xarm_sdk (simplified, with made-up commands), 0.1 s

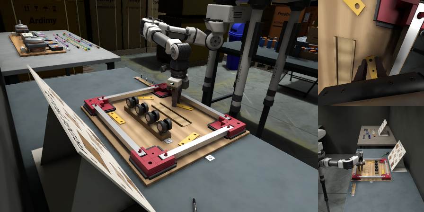R 579 288 14, 0 0 -100, -77 -64 0, 24. Base. Camera 969 1047 420, -34 -83 -45, -93 36 5
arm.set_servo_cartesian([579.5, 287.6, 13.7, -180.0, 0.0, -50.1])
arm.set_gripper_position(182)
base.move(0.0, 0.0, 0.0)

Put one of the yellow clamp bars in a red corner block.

arm.set_servo_cartesian([579.5, 287.6, 20.7, -180.0, 0.0, -50.1])
arm.set_gripper_position(2)
